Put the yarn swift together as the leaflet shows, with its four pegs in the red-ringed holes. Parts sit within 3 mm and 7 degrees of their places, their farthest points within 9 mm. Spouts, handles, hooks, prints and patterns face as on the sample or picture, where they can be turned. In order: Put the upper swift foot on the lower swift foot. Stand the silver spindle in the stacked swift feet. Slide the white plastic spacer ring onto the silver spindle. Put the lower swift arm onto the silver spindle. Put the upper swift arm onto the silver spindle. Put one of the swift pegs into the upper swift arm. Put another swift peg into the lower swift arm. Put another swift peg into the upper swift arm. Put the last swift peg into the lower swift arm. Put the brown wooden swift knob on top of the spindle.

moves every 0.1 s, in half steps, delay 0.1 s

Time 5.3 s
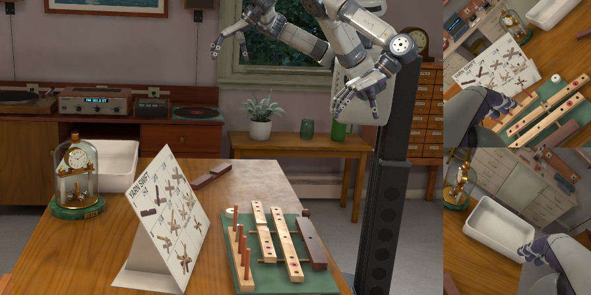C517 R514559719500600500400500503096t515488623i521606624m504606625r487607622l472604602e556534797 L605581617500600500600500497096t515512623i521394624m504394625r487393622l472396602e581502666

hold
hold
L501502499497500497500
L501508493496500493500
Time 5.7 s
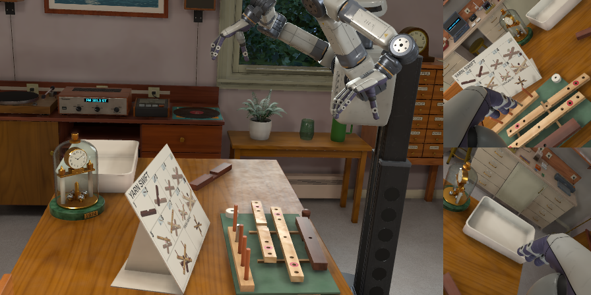C517 R514559719500600500400500503096t515488623i521606624m504606625r487607622l472604602e556534797 L605581616501600499600499497096t515512623i521394624m504394625r487393622l472396602e580502666

L501512487494500489500
L503514483491500486500
L504516482488500483500
L507520479487500479500
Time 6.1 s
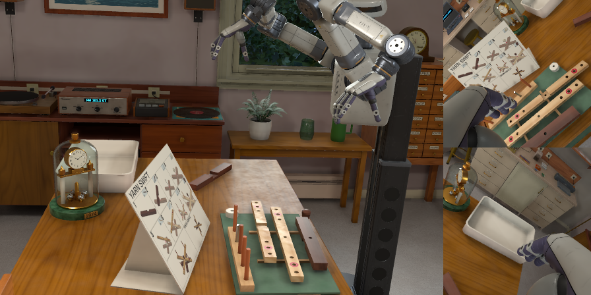C517 R514559718500600500400500503096t515488623i521606624m504606625r487607622l472604602e556534797 L606584613509599495600491497096t515512623i521394624m504394625r487393622l472396602e577505666

L510522476484500476500e469524509
L510522473483500475500e469528512
L512524467481500471500e462536513
L514524463480502466500e456544510
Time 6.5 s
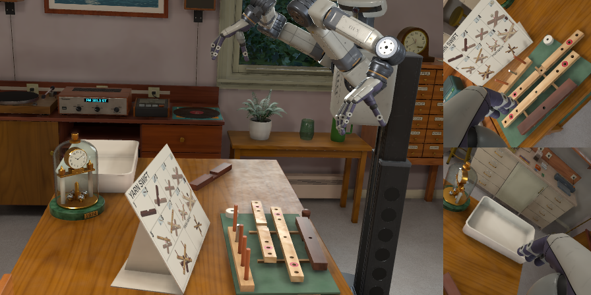C517 R514559719500600500400500503096t515488623i521606624m504606625r487607622l472604602e556534797 L609588607526595483596473500096t515512623i521394624m504394625r487393622l472396602e571510668

L518522462478502462500e455548512
L521522459475504459500
L524520459474504458500
L525514457474504455500
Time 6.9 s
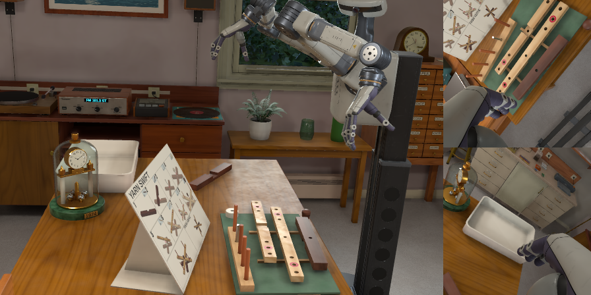C517 R514559718500600500400500503096t515488623i521606624m504606625r487607622l472604602e556534797 L614593598551580468585447505096t515512623i521394624m504394625r487393622l472396602e561521670

L526510456473504454500e458572517
L526508456473506451500e462576519
L528502457472508448500e465586516
L528498457471508444500e465596519
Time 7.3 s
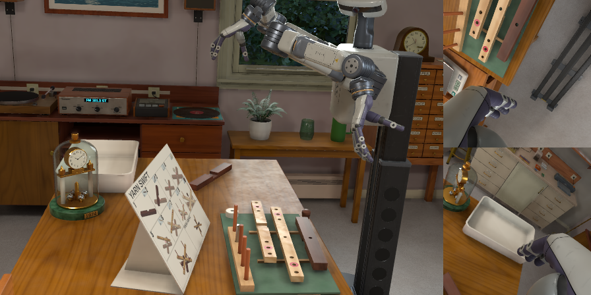C517 R514559719500600500400500503096t515488623i521606624m504606625r487607622l472604602e556534797 L621594588573549453562423515096t515512623i521394624m504394625r487393622l472396602e552536673

L525492460471510444500e471596522
L524488464470510442500e478604520
L522482469470510440500e485612519
Re500500500 L518478473470510437500e492618520
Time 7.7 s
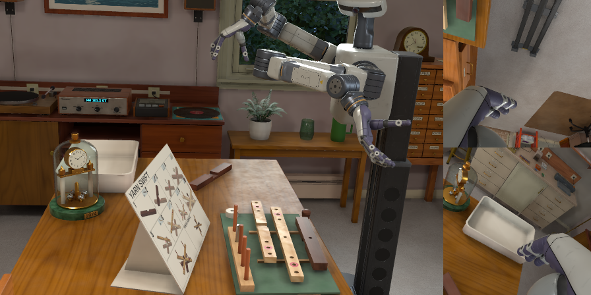C517 R514559719500600500400500503096t515488623i521606624m504606625r487607622l472604602e556534797 L627590579581504442527409531096t515512623i521394624m504394625r487393622l472396602e546558677

L512476479471512435500e500622523
L507474487469512434500e512618520
L503474494469512431500e521622521
L496474501471512432500
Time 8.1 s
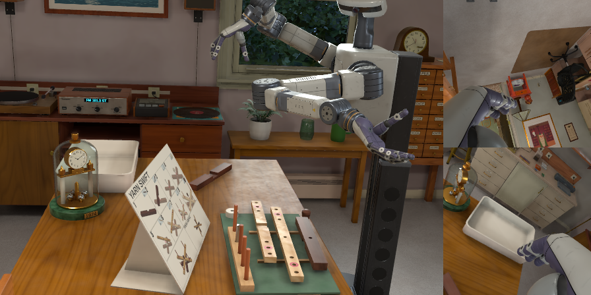C517 R514559719500600500400500503096t515488623i521606624m504606625r487607622l472604602e556534797 L628583575566454440486415551096t515512623i521394624m504394625r487393622l472396602e546583681

L493474510471512432500e543622519
L490474516469512431500e550612515
L483466517469510428500e558610506
L475450517468508424500e569608492
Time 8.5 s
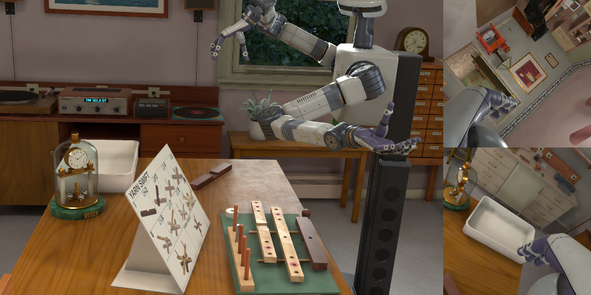C517 R514559719500600500400500503096t515488623i521606624m504606625r487607622l472604602e556534797 L625575578527417451454444569096t515512623i521394624m504394625r487393622l472396602e554609685

L458432512466508417500e577600472
L438420506465508410500e584592451
L418424504465508410500e590582439
L397436506465508407500e600574432
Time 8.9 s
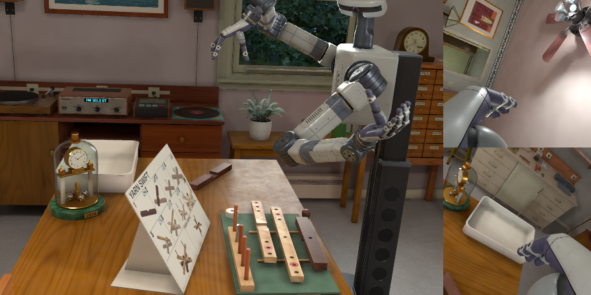C517 R514559719500600500400500503096t515488623i521606624m504606625r487607622l472604602e556534797 L612560581468409474440499580096t515512623i521394624m504394625r487393622l472396602e570630680

L381458510466508406500e602560429
L373482513466508403500e607548425
L371508514468510401500e611536424
L379534516469510403500e612522425
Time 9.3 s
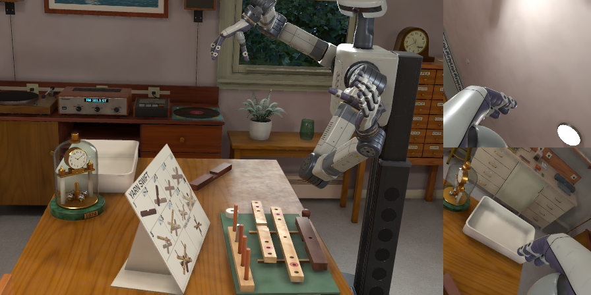C517 R514559719500600500400500503096t515488623i521606624m504606625r487607622l472604602e556534797 L584554584414449497465555576096t515512623i521394624m504394625r487393622l472396602e591643665

L393558513471510407500e609510431
L412576510471510413500
L435588506471510418500
L459590502474510430500e597488449
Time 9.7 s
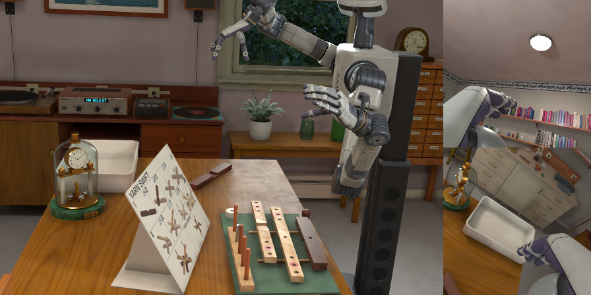C517 R514559719500600500400500503096t515488623i521606624m504606625r487607622l472604602e556534797 L563571587401514509517577562096t515512623i521394624m504394625r487393622l472396602e615646650

L473592499474512435500e593482454
L489590497475512442500e586478458
L499588496475514445500e579472462
L506586497477516447500e575468464
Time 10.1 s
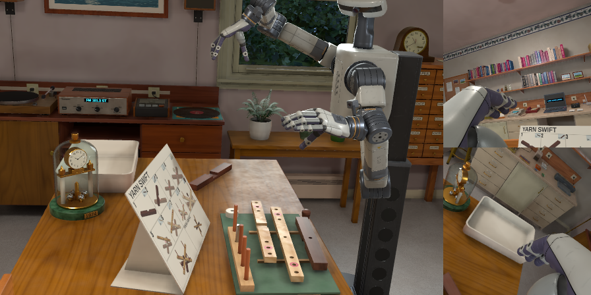C517 R514559719500600500400500503096t515488623i521606624m504606625r487607622l472604602e556534797 L559592587420559510556570544096t515512623i521394624m504394625r487393622l472396602e634643640

L511580497480516449500e567464465
L517576497484516454500e559464468
L523572497485516455500e553462471
L527566495485516458500e548462474
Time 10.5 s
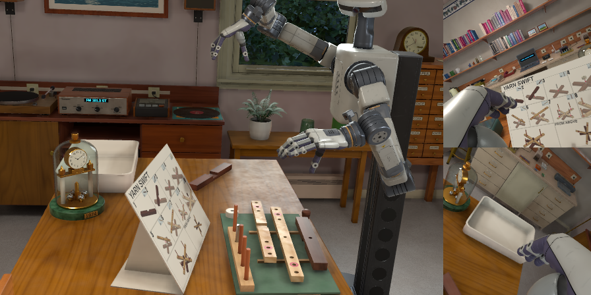C517 R514559719500600500400500503096t515488623i521606624m504606625r487607622l472604602e556534797 L562610586447585508583549526096t515512623i521394624m504394625r487393622l472396602e648636633

L528558497487516462500e541462475
L530552495490514465500e535464478
L528546497491512469500e529468481
L528542497493512470500e525470483
